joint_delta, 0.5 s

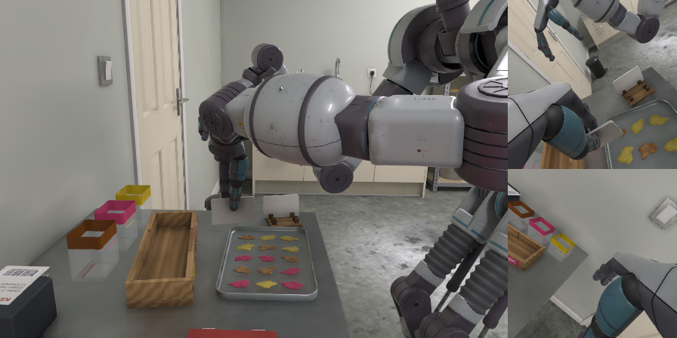R joints 52 8 -5 125 7 -115 9, 667 -189 210, 0 0 -100, 100 0 0, 119, tips 21 -14 152, 30 130 154, 6 130 155. L joints 90 51 -73 102 100 -61 -44, 671 137 114, 0 -2 -100, -7 100 -2, 1, tips 22 -47 153, 30 -68 154, 6 -69 154. Torso joints 463. Base. Camera 713 1006 418, -10 -96 -26, -99 10 0

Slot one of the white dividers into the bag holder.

R499500500499500500500500 L523457528295572410318499t501489496i499507498m500504498 B500500500
